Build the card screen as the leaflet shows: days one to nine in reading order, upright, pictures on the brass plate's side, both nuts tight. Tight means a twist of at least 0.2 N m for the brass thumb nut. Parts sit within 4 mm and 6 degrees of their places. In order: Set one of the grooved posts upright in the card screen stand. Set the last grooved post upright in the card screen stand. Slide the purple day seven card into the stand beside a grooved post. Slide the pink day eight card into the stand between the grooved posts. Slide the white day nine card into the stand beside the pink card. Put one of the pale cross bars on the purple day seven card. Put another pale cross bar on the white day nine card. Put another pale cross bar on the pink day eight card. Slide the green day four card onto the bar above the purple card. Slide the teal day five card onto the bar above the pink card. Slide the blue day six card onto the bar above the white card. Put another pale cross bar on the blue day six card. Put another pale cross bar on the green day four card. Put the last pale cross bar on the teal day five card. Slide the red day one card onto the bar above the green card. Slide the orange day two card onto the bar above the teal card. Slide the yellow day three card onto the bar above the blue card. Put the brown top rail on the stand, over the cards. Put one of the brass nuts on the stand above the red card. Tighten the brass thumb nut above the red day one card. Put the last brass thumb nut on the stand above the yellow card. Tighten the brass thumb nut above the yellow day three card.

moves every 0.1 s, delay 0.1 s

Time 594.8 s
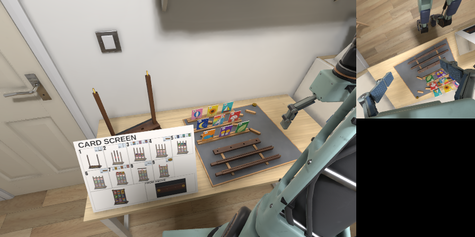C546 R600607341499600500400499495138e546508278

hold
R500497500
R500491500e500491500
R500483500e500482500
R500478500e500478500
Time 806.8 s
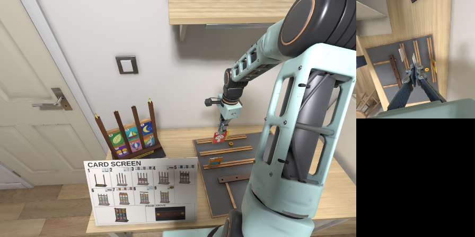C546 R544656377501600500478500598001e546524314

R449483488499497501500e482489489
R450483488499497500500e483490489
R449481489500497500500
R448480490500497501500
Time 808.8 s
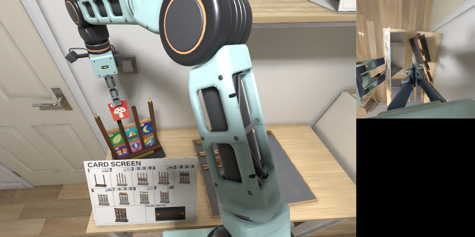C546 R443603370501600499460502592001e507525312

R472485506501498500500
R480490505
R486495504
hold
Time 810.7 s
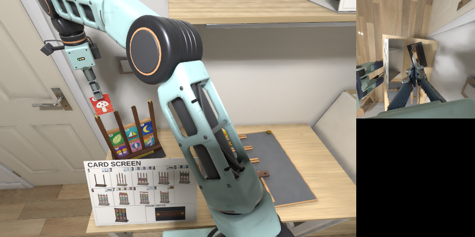C546 R428602373501600499458501591001e495535317

R500512500e503502504
R500508499
hold
hold
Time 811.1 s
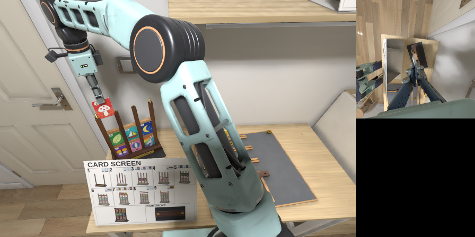C546 R428606373501600499458501591001e496535317

R500510500
R500522501
R500530501
R500531500500499500500
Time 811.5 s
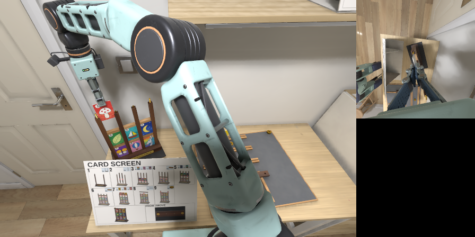C546 R428610373501600499458501591001e496536318

R500529499
R500524500
R500517500
R500510500
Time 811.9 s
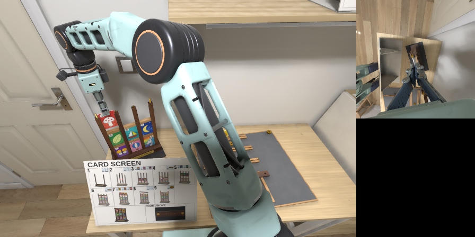C546 R429623373501600499457501590001e495537320

R500505500
hold
hold
hold
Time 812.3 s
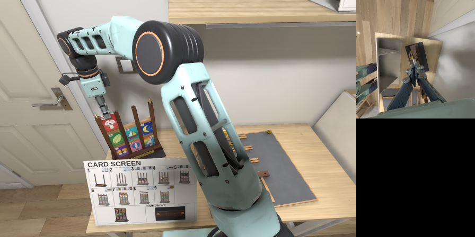C546 R429626373501600500457501590001e495538320

R500500499500500500516
hold
hold
hold
hold
